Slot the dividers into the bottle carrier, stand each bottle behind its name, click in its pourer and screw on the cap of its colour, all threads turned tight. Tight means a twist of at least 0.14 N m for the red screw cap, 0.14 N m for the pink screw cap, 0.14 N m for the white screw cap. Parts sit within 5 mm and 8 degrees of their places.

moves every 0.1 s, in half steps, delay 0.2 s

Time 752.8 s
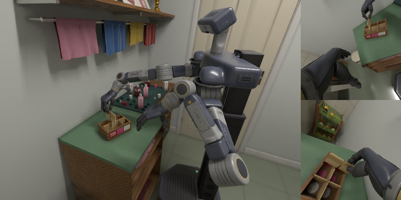C526 R436631465492599493428489431000t516539624i524553626m506553625r490543556l478541551e523560460 L507603390500600500598500481096t515512623i521394624m504394625r487393622l472396602e567601335

hold
hold
hold
R502498504
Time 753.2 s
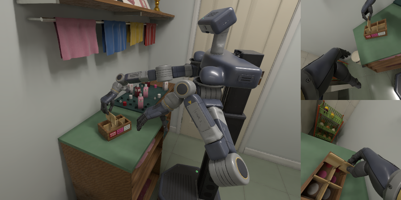C526 R436631464492599493428489431000t516539624i524553626m506553625r490543556l478541551e523560460 L508603390500600500598500481096t515512623i521394624m504394625r487393622l472396602e567601335

hold
hold
R503498503
hold
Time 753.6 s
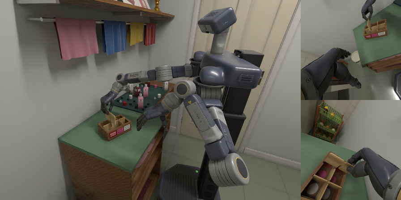C526 R436631465492599493428489431000t516539624i524553626m506553625r490543556l478541551e523560460 L508603390500600500598500481096t515512623i521394624m504394625r487393622l472396602e567601335

hold
R502500501500502497500
R502502501499504494500
R502504501498504496500
